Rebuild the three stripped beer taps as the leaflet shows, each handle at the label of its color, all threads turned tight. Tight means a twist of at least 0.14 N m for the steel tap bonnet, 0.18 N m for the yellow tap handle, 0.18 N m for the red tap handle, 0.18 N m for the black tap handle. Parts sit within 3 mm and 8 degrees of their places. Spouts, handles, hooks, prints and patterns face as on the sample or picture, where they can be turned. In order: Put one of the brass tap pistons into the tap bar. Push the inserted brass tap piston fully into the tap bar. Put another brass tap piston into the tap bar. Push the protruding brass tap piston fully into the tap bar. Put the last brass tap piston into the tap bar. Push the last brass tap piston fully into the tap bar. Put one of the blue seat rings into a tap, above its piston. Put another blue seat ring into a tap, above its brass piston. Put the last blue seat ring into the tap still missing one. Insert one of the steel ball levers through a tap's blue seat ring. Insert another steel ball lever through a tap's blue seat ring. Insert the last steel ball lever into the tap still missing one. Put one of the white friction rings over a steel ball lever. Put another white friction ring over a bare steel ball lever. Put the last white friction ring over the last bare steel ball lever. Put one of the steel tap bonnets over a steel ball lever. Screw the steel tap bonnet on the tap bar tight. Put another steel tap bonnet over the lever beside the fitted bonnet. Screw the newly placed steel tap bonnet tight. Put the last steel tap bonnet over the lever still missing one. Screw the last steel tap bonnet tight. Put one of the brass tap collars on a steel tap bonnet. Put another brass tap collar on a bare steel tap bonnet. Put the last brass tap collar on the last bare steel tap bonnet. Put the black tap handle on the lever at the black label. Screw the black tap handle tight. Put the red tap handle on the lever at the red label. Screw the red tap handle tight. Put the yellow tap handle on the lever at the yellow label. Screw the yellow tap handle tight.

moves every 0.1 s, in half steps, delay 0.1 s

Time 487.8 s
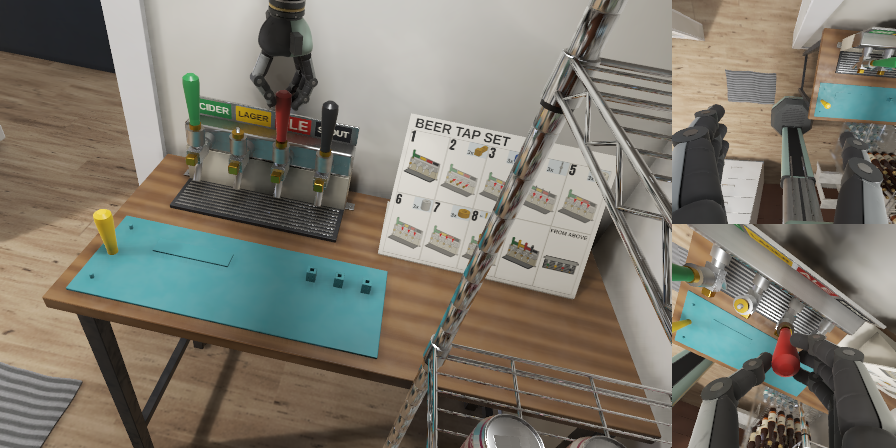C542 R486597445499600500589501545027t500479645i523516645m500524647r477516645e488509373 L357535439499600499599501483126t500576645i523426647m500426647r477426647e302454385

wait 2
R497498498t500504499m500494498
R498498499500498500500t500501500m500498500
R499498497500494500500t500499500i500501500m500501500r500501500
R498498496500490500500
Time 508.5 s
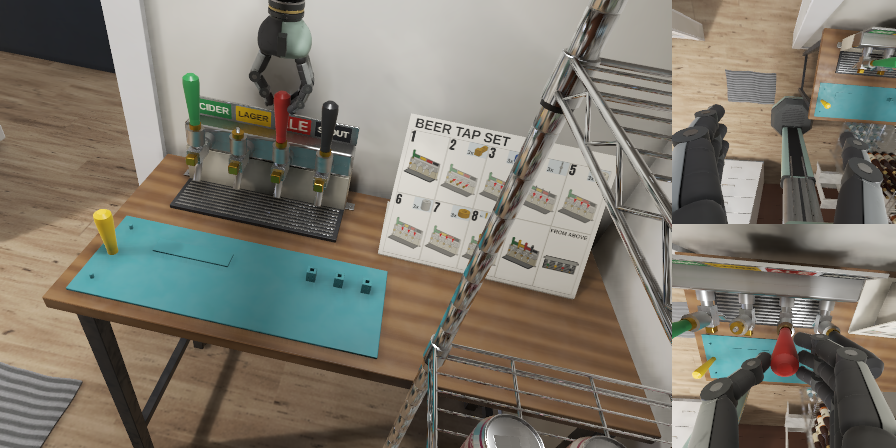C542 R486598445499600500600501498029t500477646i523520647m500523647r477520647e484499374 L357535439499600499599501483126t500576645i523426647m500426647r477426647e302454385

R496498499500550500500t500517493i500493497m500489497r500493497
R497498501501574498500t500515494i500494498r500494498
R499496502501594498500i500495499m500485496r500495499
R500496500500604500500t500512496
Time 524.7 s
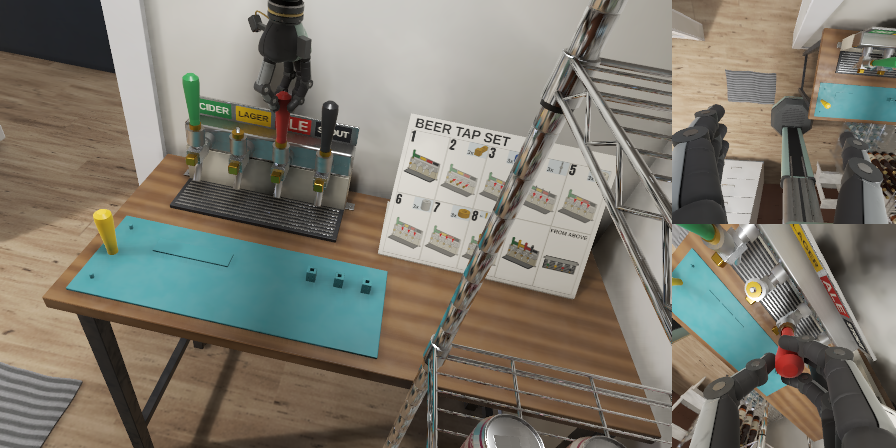C542 R486599444500600499567501574028t500482644i523504642m500527648r477502641e487508374 L356535439499600499599501483126t500576645i523426647m500426647r477426647e302454385

Rt500501499i500503500m500501499
Rt500500499i500505501m500503500r500505501
Rt500496500i500513503m500505500r500514503
Rt500493501i500520505m500503500r500522505
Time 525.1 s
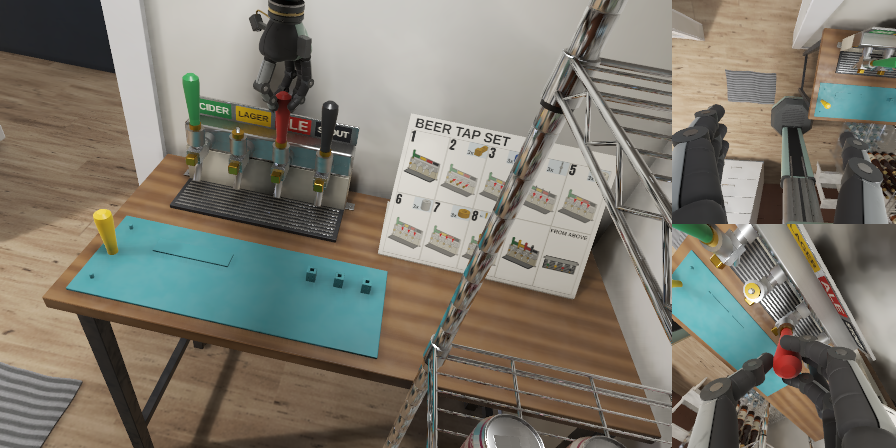C542 R486599445500600499568501573032t500479643i523507642m500529647r477505641e487508374 L357535439499600499599501483126t500576645i523426647m500426647r477426647e302454385

Rt500492501i500520504m500500499r500520504
Rt500495501i500510502m500498499r500511503
Rt500498501i500503501m500497500r500503502
Rt500500501m500497500r500500501
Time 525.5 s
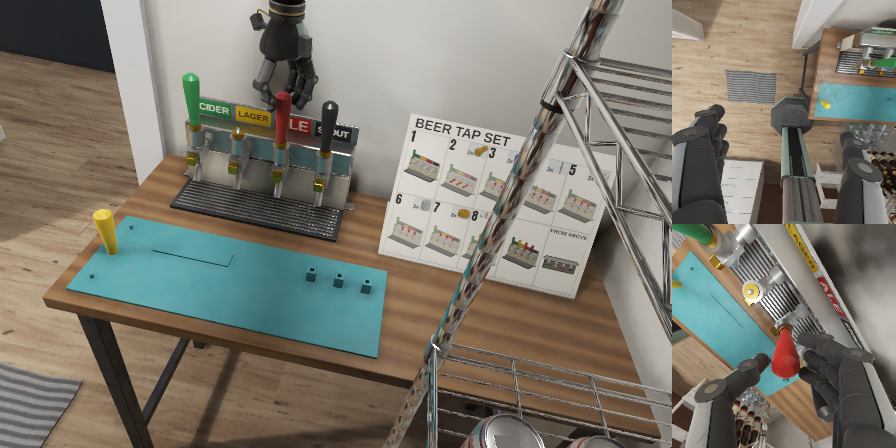C542 R486599445500600499568501573039t500473644i523526646m500530647r477525646e487508374 L357535439499600499599501483126t500576645i523426647m500426647r477426647e302454385

Rm500497500
Rt500501500m500497500
R498498496m500497500
hold
Rt500502500i500498500r500498500
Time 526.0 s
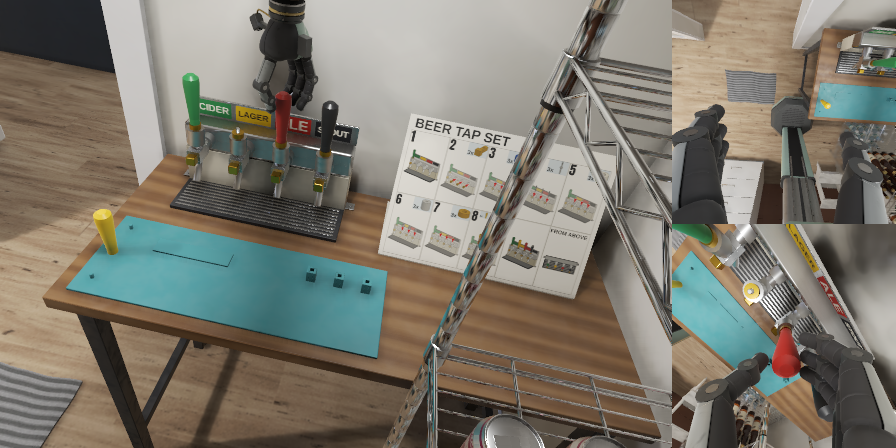C542 R486599445500600499568501573035t500473645i523525647m500526647r477525647e487508374 L357535439499600499599501483126t500576645i523426647m500426647r477426647e302454385

Rt500506500i500494500m500495500r500494500
Rt500509500i500491500m500492500r500491500
Rt500511500i500489500m500499500r500489500
Rt500503499i500499499m500497499r500499499
Rt500513493i500496497m500490496r500496497
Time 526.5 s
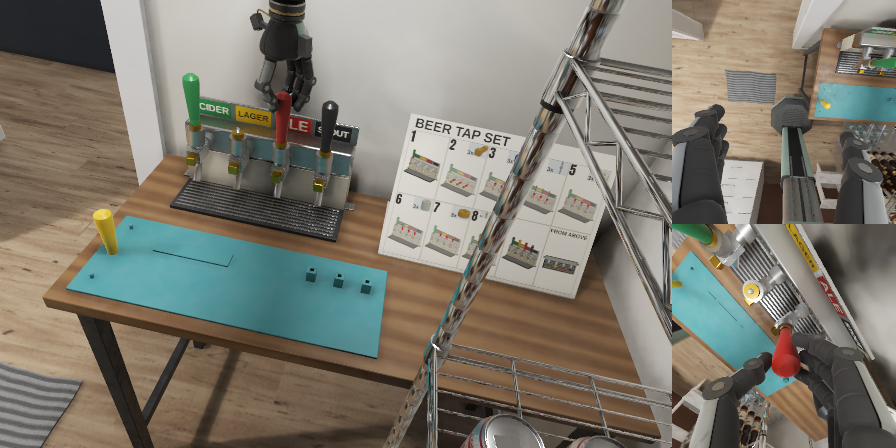C542 R486599445500600499568501573028t500480646i523516647m500525648r477516647e487508374 L357535439499600499599501483126t500576645i523426647m500426647r477426647e302454385

Rt500524487i500491495m500482494r500491495
Rt500529484i500487495m500479493r500487495
Rt500527485i500491496r500491496
Rt500528485i500493498m500474492r500493498
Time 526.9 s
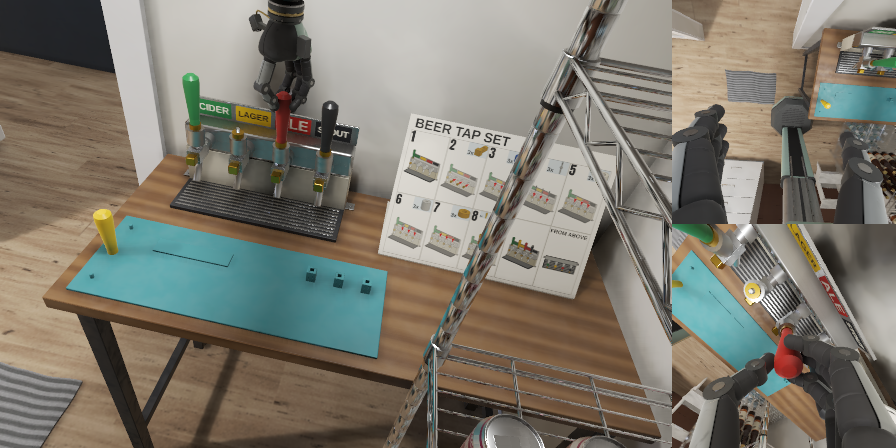C542 R486599444500600499568501573025t500483643i523507642m500526647r477507642e487508373 L356535439499600499599501483126t500576645i523426647m500426647r477426647e302454385

Rt500528485i500496499m500472490
Rm500471490r500498500
Ri500499500
hold
R502494501500498500500
R502494501500492500500
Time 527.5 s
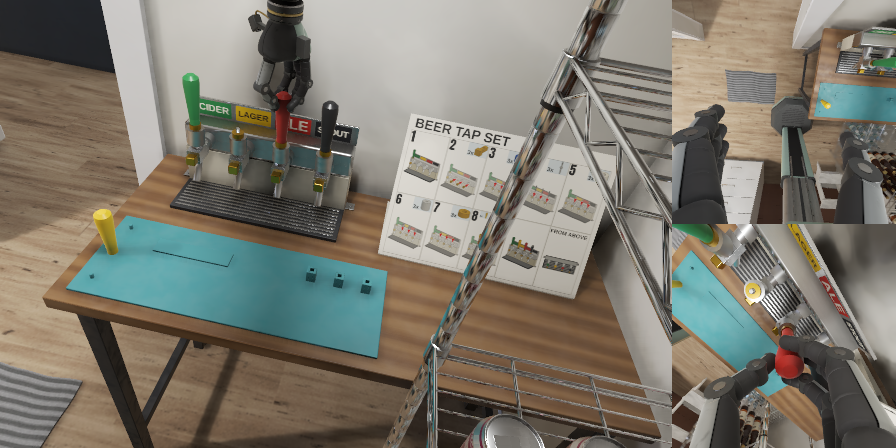C542 R486599444500600499568501573024t500484643i523504641m500526647r477503641e487508373 L356535439499600499599501483126t500576645i523426647m500426647r477426647e302454385

R502494501500486500500
R502494501502482501500
R502494501502480501500
R502494501500480500500
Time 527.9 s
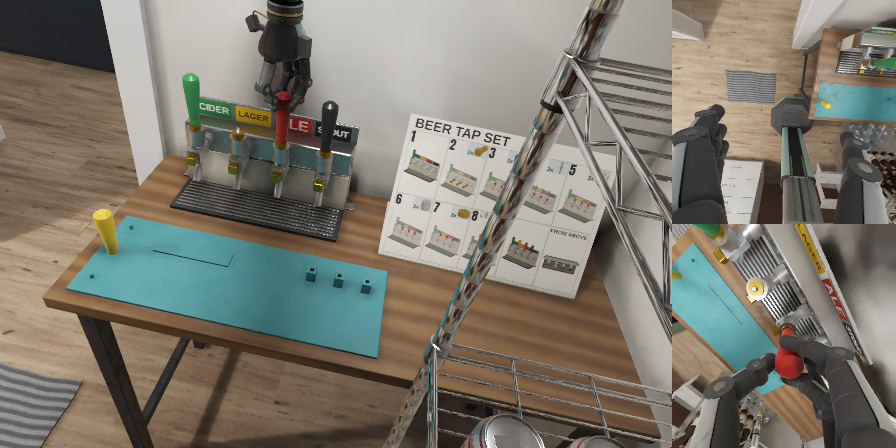C542 R486599444500600500561500580025t500484643i523504642m500526647r477503641e488508373 L356535439499600499599501483126t500576645i523426647m500426647r477426647e302454385

R502494501500482500500
hold
R502494501499494502500
hold
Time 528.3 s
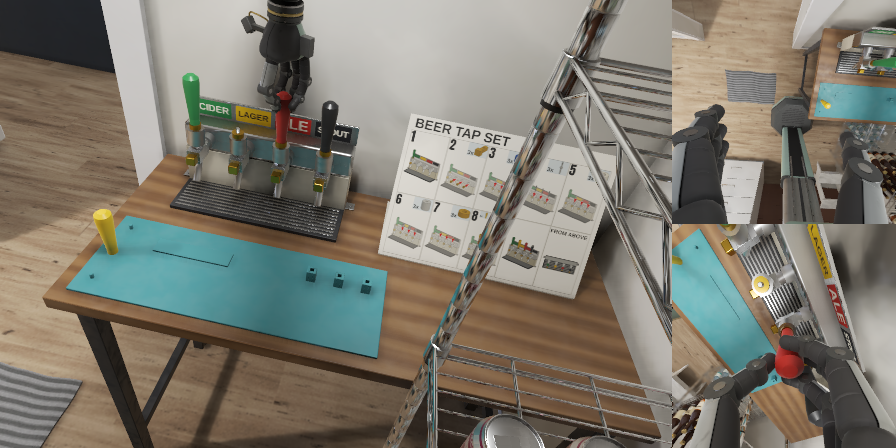C542 R486599444500600499553501585025t500484643i523504642m500526647r477503641e487508373 L356535439499600499599501483126t500576645i523426647m500426647r477426647e302454385

R502496501500498500500
hold
Rt500521490m500477493
Rt500507497m500492498
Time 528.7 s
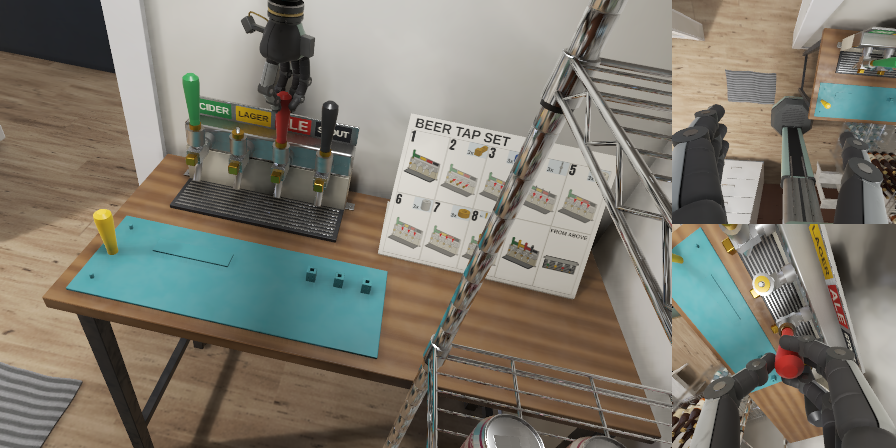C542 R486599444500600499552501585025t500484643i523504642m500526647r477503641e487508373 L356535439499600499599501483126t500576645i523426647m500426647r477426647e302454385

Rt500499500i500501500m500500501
R500496500m500501500r500501500
Rt500500499i500502500m500501500r500502500
Rt500501499i500502500m500501499
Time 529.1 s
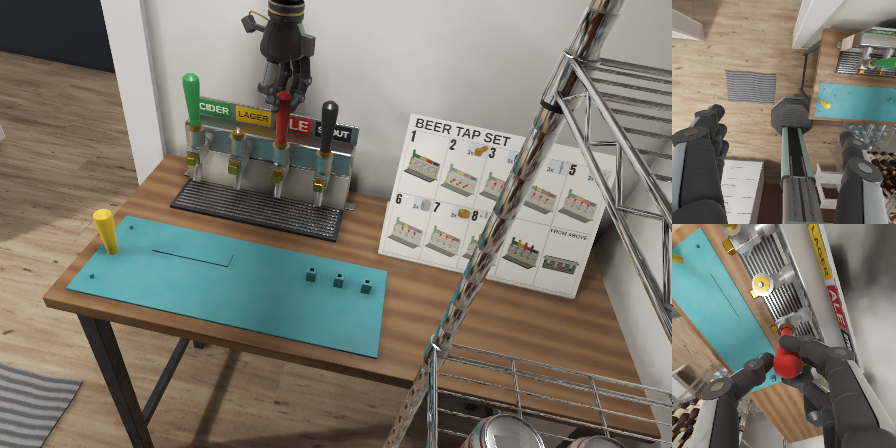C542 R486599444500600499552501585029t500480644i523505641m500527647r477503641e487508374 L357535439499600499599501483126t500576645i523426647m500426647r477426647e302454385

Rt500499500i500504501m500503500r500505501
Rt500494500i500514503m500506500r500515503
Rt500488500i500523504m500509500r500523505
Rt500486501i500526504r500526505
Rt500492501i500515503m500504500r500516503
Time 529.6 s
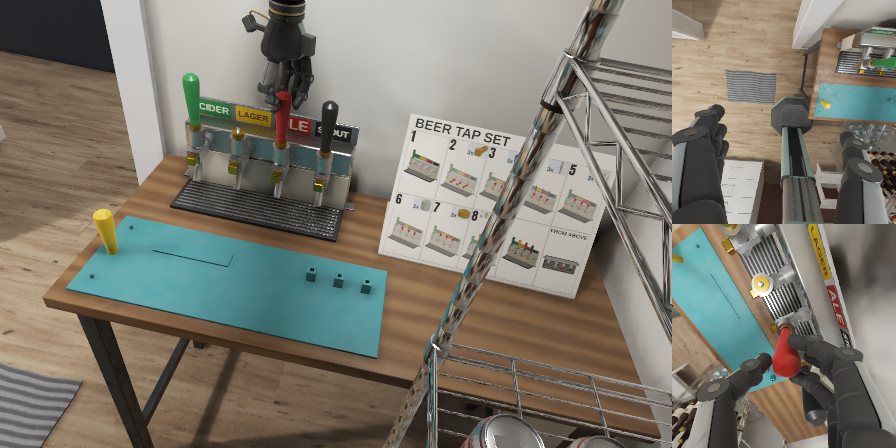C542 R487599445500600499552501585039t500475644i523517644m500532647r477515643e487507374 L357535439499600499599501483126t500576645i523426647m500426647r477426647e302454385

Ri500506501m500500499r500507501
hold
Rm500498500
Rm500498500
Rm500497500
Rm500497500
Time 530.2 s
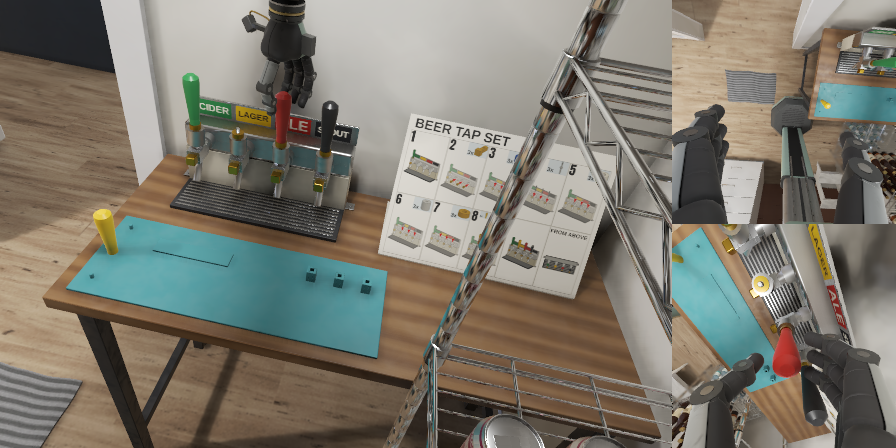C542 R487599445500600499552501585047t500467645i523531646m500532646r477531646e487507374 L357535439499600499599501483126t500576645i523426647m500426647r477426647e302454385

hold
R497496498
hold
R498492496500498500500
R499472497500482500500
R499450494500462500500
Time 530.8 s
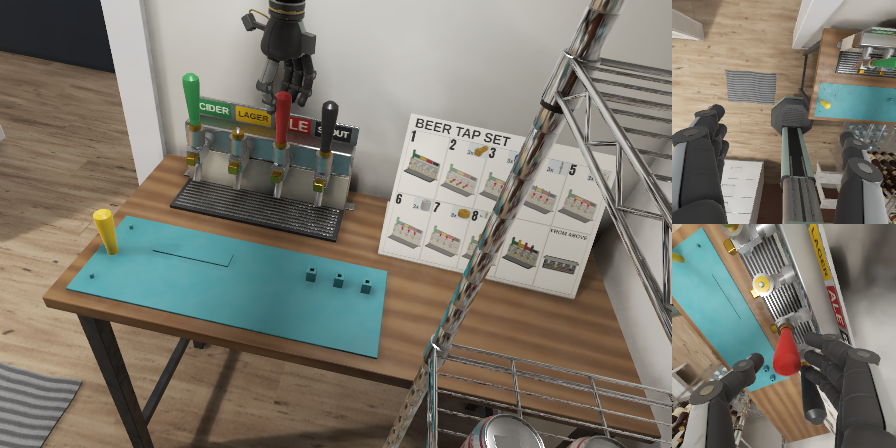C542 R487598445500600499550501587046t500467645i523531646m500531646r477531646e487507374 L357535439499600499599501483126t500576645i523426647m500426647r477426647e302454385

R494440477500440500500
R488450453500422500500e524454465
R474474436499414502500e532462457
R453500427499414502500e533480459
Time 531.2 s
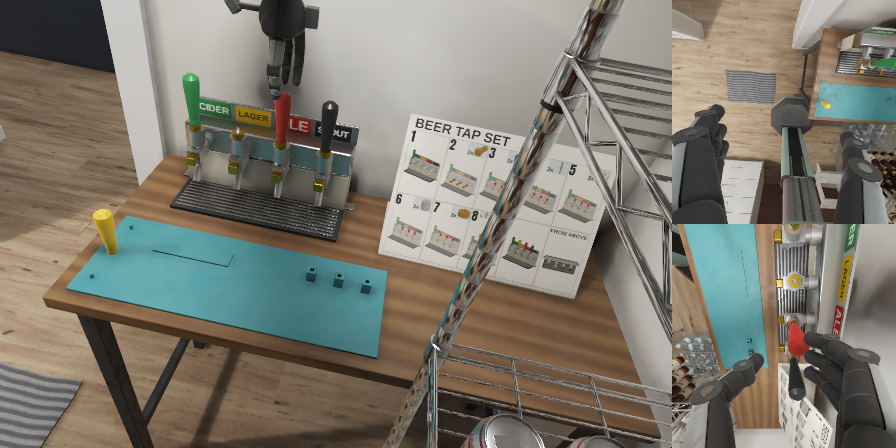C542 R484587437500600499495501600046t500467645i523531646m500531646r477531646e492497365 L356535439499600499599501483126t500576645i523426647m500426647r477426647e302454385

R434526438499428502500
R418544454499446502500
R410550465500456500500
R409550467500460500500
